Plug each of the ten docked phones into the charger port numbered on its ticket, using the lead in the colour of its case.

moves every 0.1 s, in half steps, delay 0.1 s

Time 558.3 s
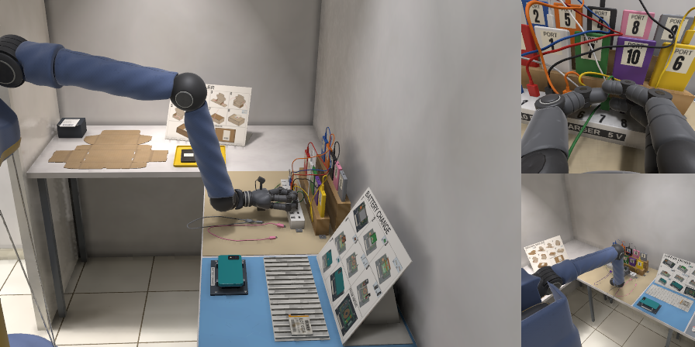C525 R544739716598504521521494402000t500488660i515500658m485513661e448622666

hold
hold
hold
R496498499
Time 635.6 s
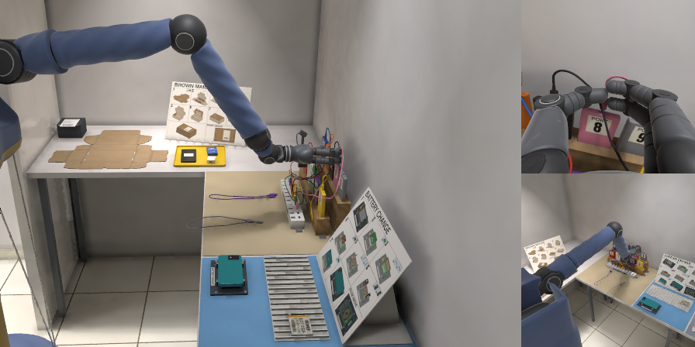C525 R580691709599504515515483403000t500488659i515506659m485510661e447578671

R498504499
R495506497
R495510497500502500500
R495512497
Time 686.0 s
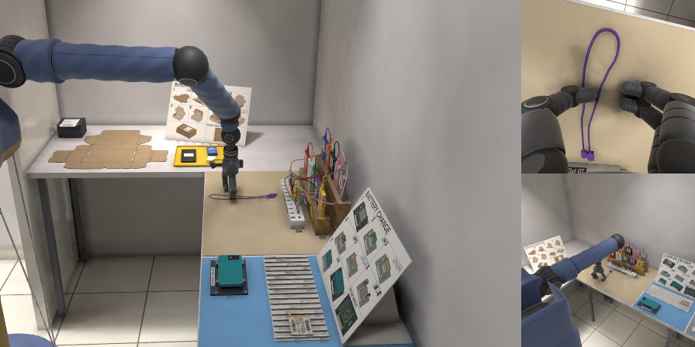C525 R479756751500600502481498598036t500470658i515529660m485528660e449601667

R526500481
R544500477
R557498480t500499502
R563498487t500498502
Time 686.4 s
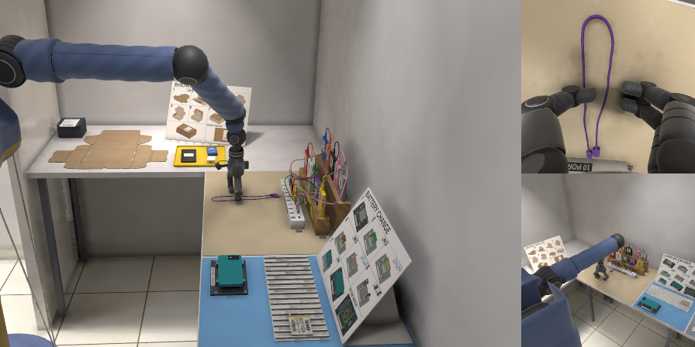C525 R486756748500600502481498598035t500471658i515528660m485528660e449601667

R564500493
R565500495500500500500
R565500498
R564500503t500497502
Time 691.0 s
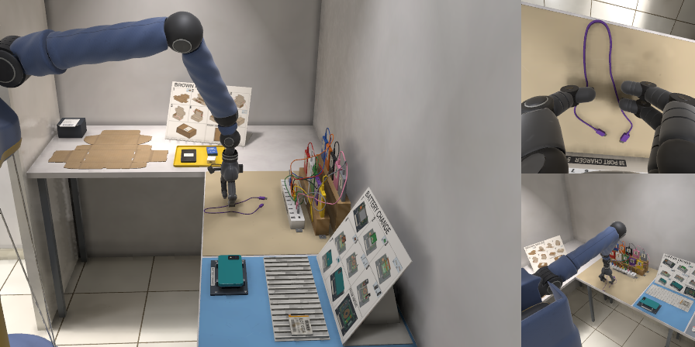C525 R480749724500600502481498598037t500469659i515528660m485528660e445575661

Rt500503499i500498500m500497500
R511496510500504500500t500505500i500495500m500495500
R529496526500508500500m500495500
R545498541498518500500t500503500i500495500m500495500
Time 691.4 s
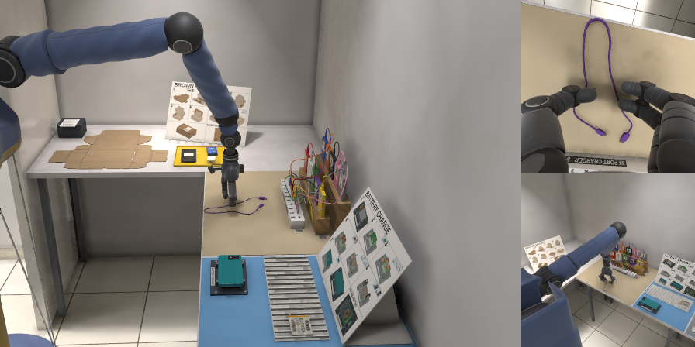C525 R481749725500600503482497598032t500472658i515527660m485526660e445576661

R556500552498530500500t500503500i500496500m500496500
R563500557498538499500
R564498559498538499500t500498500i500499500m500499500
R555496550498526499500t500501499i500498499m500498499
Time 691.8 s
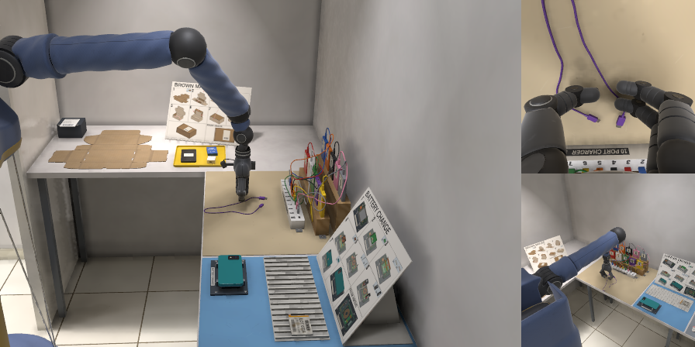C525 R493749736499600501502499600023t500476659i515521660m485521660e448589664

R543496541t500499500i500499500m500499500
R524498523500502498500t500503499i500498499m500497499
Rt500501500i500500501m500500501
Rt500502500
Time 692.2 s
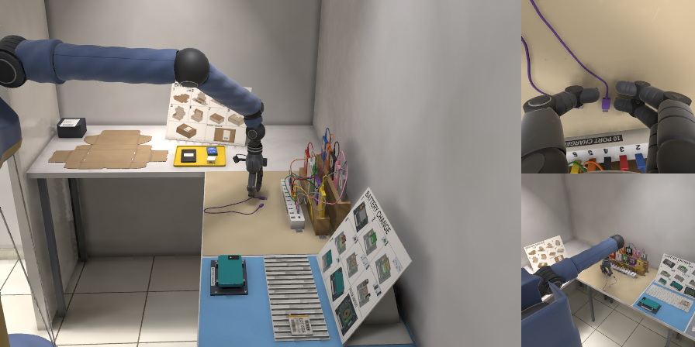C525 R503750745499600500514500599021t500476658i515520659m485519660e449603668

R498494499500500498500
Rm500501500
hold
R500496498t500502501i500497500m500498500
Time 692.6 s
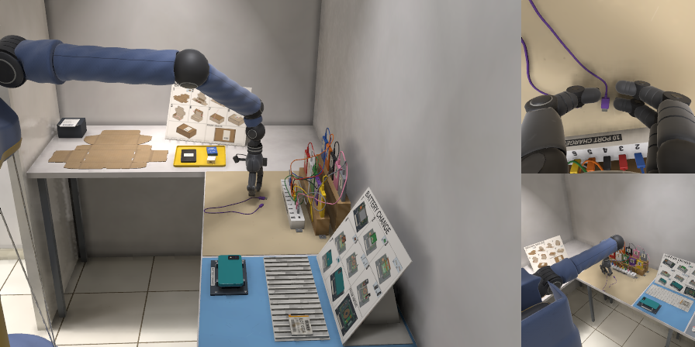C525 R503750745500600500514500599020t500478658i515520660m485520660e449604668

R511504495502502500500t500501500i500498499m500498499
R522516490506504499500t500501500i500498500m500498500
R518522491t500502499i500498499m500498499
R507518496501502498500t500501500i500499500m500499500
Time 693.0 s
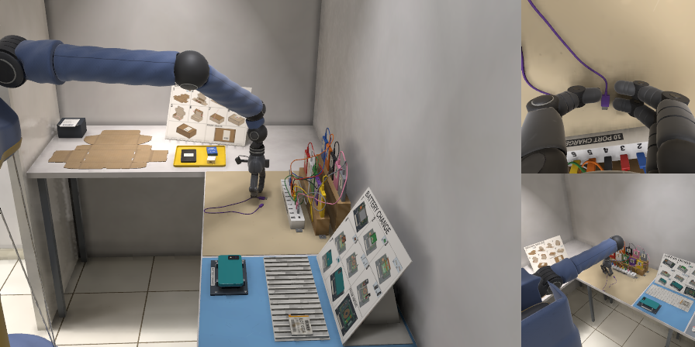C525 R505752745500600502516498599017t500479658i515518660m485518660e449605668

R498514499t500502499i500498499m500499499
R497512497t500501500i500500501m500500501
R497506497
R497502497i500501501m500500501
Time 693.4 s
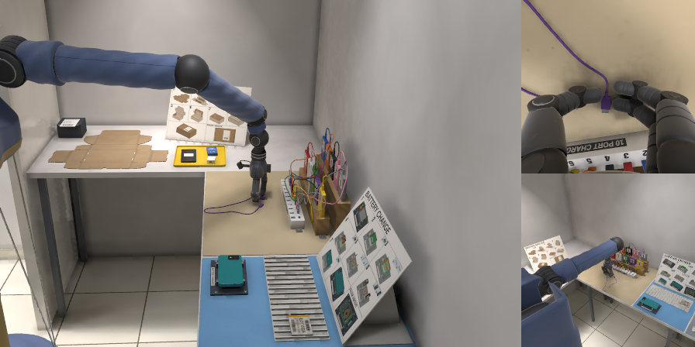C525 R507756745501600502517498599013t500481657i515517659m485517659e449608669

Rt500500501
Rt500500502
hold
R498504499t500499502
R498504499t500501501i500498500m500498500
R498502499t500504501i500495500m500495500
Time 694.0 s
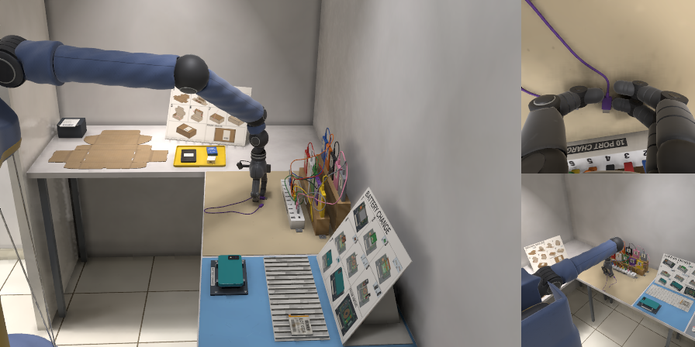C525 R507756744501600502517498599013t500482658i515517660m485517660e449609669

R498500499
Rt500498501i500495500m500501500
R498500499i500495500
R498498499i500495500
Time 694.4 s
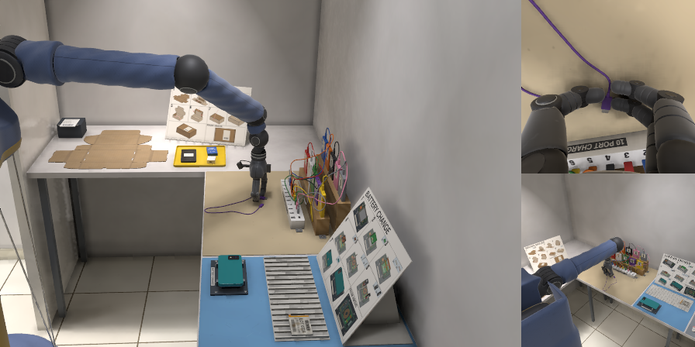C525 R507756744501600502517498599008t500483658i515512660m485516661e449608669

Rt500500501i500501500m500499500
Rt500503499i500500499m500497499
Rt500505498i500498498m500495498
R497498497t500506498i500496498m500495498
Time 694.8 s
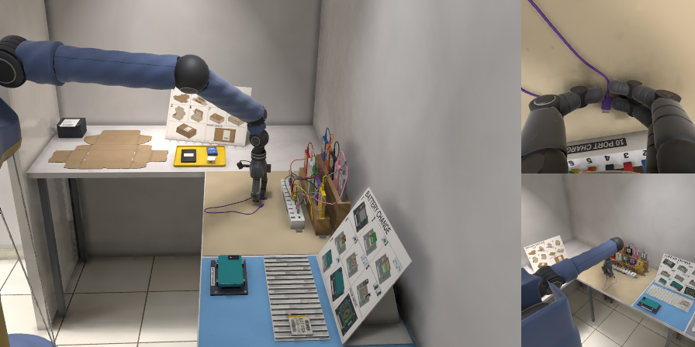C525 R507756745501600502517498599008t500483658i515510660m485516660e449608669

Rm500495498
hold
Rt500505497i500497499m500494498
hold
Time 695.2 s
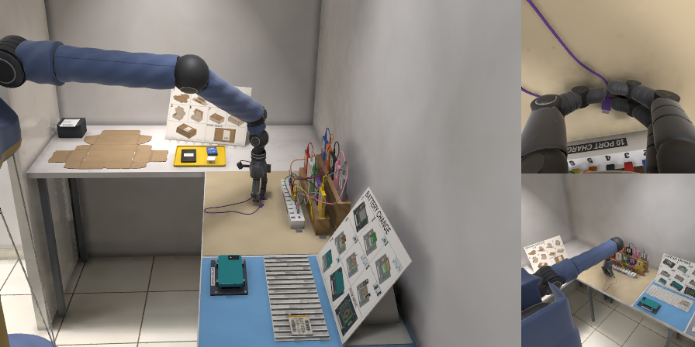C525 R507756744501600502517498599005t500484658i515508659m485515659e449608669

hold
Rt500507497i500497499m500494498
hold
Ri500496498
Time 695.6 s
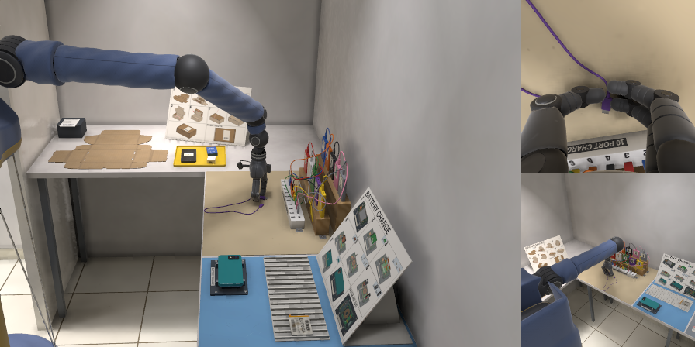C525 R507756744501600502517498599005t500484658i515507659m485515659e449608669

Rm500493498
hold
hold
Rt500508496i500496498m500492498
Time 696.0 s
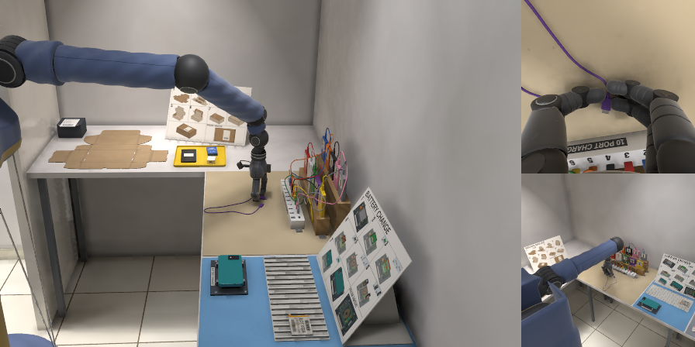C525 R507756744501600502517498599004t500484658i515506659m485515659e449608669

Rm500492497
Rt500509495
Ri500496498
hold
hold
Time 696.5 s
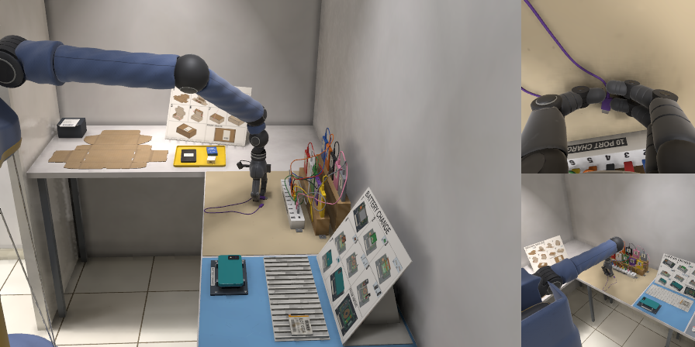C525 R507756744501600502517498599003t500484658i515506658m485514659e449608669

R498486499
R498476499
R498462499502498500500t500507496i500498499m500494498
R495454497502492500500t500505497i500499500m500496499
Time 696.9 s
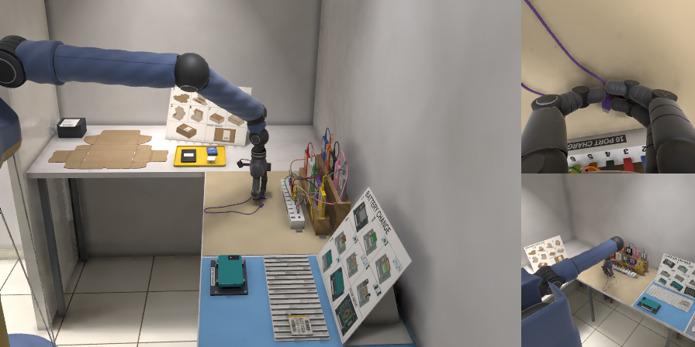C525 R507754744501600502517498599002t500485659i515505658m485514659e449606669

R497454497500472500500t500504498i500500501m500496500
R496462499500452500500
R498468499500444498500t500505497i500499499
R499468496500444498500t500507497i500498499m500496499
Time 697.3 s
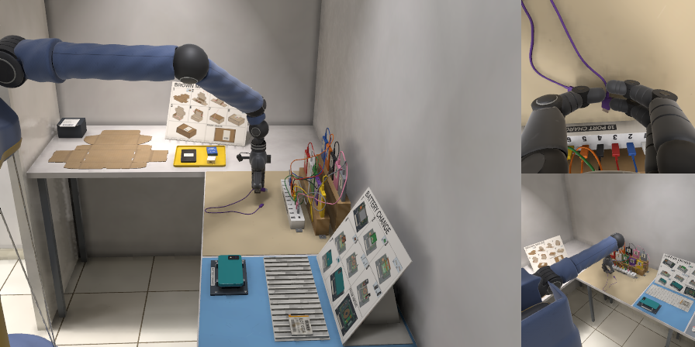C525 R506745745501600503496497600003t500484660i515506660m485513660e449599667

R499470496500444498500t500507496i500497498m500495498
R499470494499444496500t500508495m500494498
R500472492499444496500t500509495i500496498m500493498
R502472489499442496500t500509494i500495497m500493497
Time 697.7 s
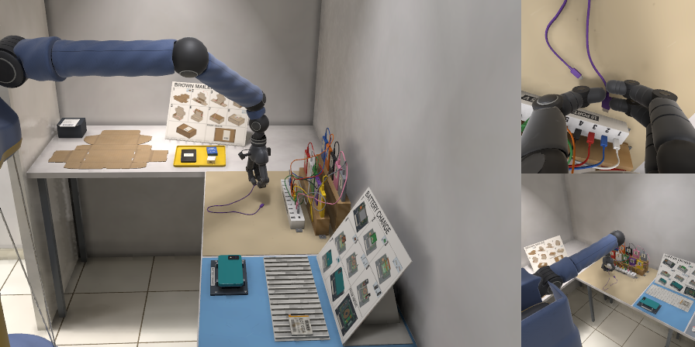C525 R507740744502600503455498589002t500485660i515506659m485513660e448594666

R501476485499442496500
R502476483499444494500t500510494i500496498m500492497
R504480483501444494500
R505482480501444494500
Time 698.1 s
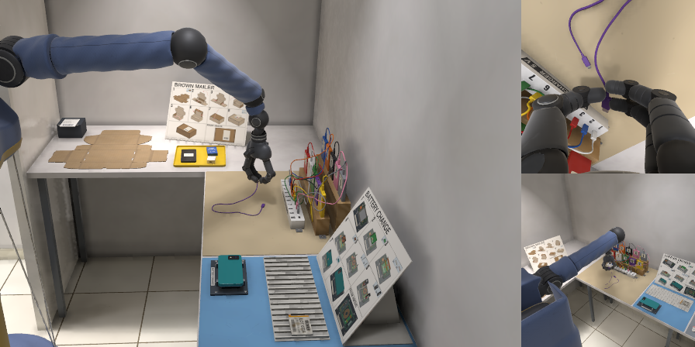C525 R508735742504600503421501562001t500485660i515504659m485513659e448586666

R505484480498444492500
R505486478498444490500
R505490476498444490500
R506490476498444490500
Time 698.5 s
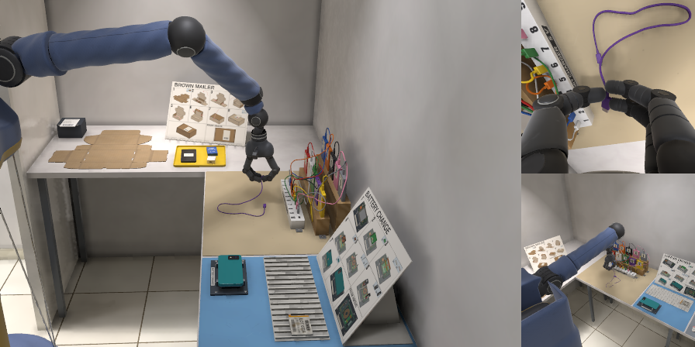C525 R510732738508600504403506523001t500485661i515504659m485512659e446578666

R505494476496444491500
R506494476495446489500
R504496474497446486500
R506494474496446484500
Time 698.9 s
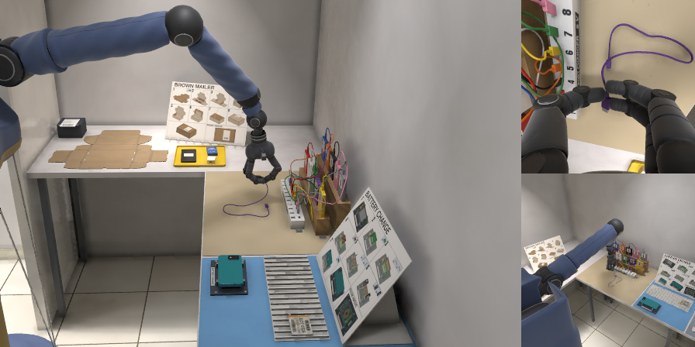C525 R512732733513599505403514481001t500485661i515504659m485512659e445570667

R506494476494446485500
R506494474492446483500
R506496474491446482500
R506496474493446479500
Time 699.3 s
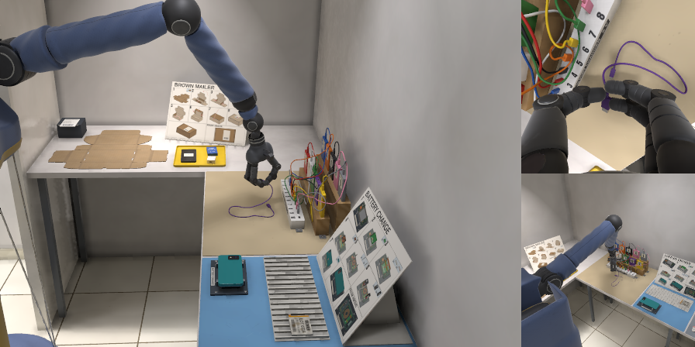C525 R514731728521597508421522443000t500485661i515504659m485512659e443563669

R506494472491448480500
R505494470490450478500
R507496469488452474500
R507498469487452470500
